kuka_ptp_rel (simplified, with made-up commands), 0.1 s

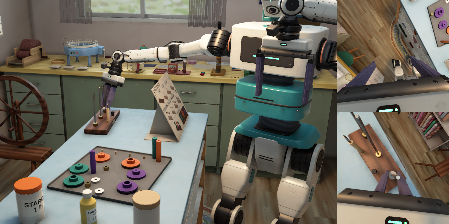R joints 125 118 -117 50 -87 71 -58, 155 -817 809, 37 -7 -93, -19 -98 0, 30. L joints 122 39 -96 102 -62 99 -116, 410 161 1101, 0 0 -100, 0 -100 0, 128. Torso joints 348. Base. Camera 1489 536 1419, -77 -55 -32, -59 81 1

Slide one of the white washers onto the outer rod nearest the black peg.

R: PTP_REL {A1 0.11, A2 -0.04, A3 -0.15, A4 -0.14, A5 0.04, A6 -0.05, A7 -0.09}
R: GRIP(45.7)
